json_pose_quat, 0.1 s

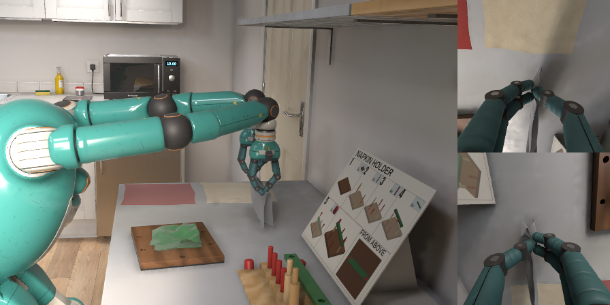R 685 -98 126, 0 -1 -100, -100 4 0, 0, tips 0 -7 145, 12 6 147, -12 6 146. L 695 94 128, 0 1 -100, 100 -3 0, 0, tips 0 7 145, 12 -8 146, -12 -6 147. Base. Camera 310 -1509 559, 18 96 -22, 98 -18 3
{"right": {"position": [0.685, -0.098, 0.126], "rotation": [0.001, 0.693, -0.721, 0.003], "gripper": 0.000, "thumb": [0.000, -0.007, 0.145], "index": [0.012, 0.006, 0.147], "middle": [-0.012, 0.006, 0.146]}, "left": {"position": [0.695, 0.094, 0.128], "rotation": [0.004, -0.718, -0.696, -0.006], "gripper": 0.000, "thumb": [0.000, 0.007, 0.145], "index": [0.012, -0.008, 0.146], "middle": [-0.012, -0.006, 0.147]}, "base": [0.000, 0.000, 0.000]}

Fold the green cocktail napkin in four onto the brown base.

{"right": {"thumb": [0.000, 0.005, 0.139], "index": [0.012, -0.004, 0.142], "middle": [-0.012, -0.004, 0.142]}, "left": {"thumb": [0.000, -0.005, 0.139], "index": [0.012, 0.002, 0.142], "middle": [-0.012, 0.005, 0.142]}}
